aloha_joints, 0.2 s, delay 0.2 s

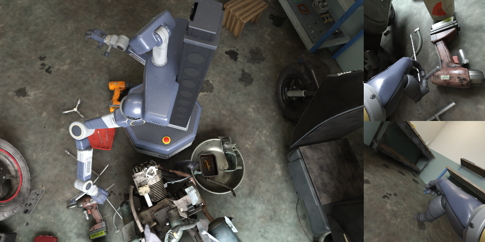R joints 73 1 -70 124 -9 -53 9, 509 -252 420, 55 -11 -83, 81 -16 56, 70, tips 14 5 125, 21 90 126, 4 90 125, -12 90 121, -27 90 109. L joints 26 61 118 59 78 45 -110, 232 579 99, 20 -17 -96, 84 -47 26, 0, tips 17 -37 107, 21 -57 108, 6 -45 63, -11 -43 56, -22 -42 51. Torso joints 23. Base. Camera -110 610 1641, -2 -38 -92, -97 -22 11
[0.447, 1.062, 2.056, 1.036, 1.366, 0.788, -1.920, 0.00, 0.017, -0.037, 0.107, 0.021, -0.057, 0.108, 0.006, -0.045, 0.063, -0.011, -0.043, 0.056, -0.022, -0.042, 0.051, 1.276, 0.020, -1.217, 2.157, -0.161, -0.928, 0.161, 0.73, 0.014, 0.005, 0.125, 0.021, 0.090, 0.126, 0.004, 0.090, 0.125, -0.012, 0.090, 0.121, -0.027, 0.090, 0.109, 0.023, 0.000, 0.000, 0.000]

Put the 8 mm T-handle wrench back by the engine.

[0.598, 1.059, 1.991, 0.915, 1.316, 0.877, -1.859, 0.00, 0.022, -0.050, 0.099, 0.021, -0.045, 0.100, 0.006, -0.045, 0.063, -0.011, -0.043, 0.056, -0.022, -0.042, 0.051, 1.276, 0.020, -1.217, 2.157, -0.161, -0.928, 0.161, 0.73, 0.014, 0.004, 0.125, 0.021, 0.090, 0.126, 0.004, 0.090, 0.125, -0.013, 0.090, 0.121, -0.027, 0.092, 0.109, 0.023, 0.000, 0.000, 0.000]
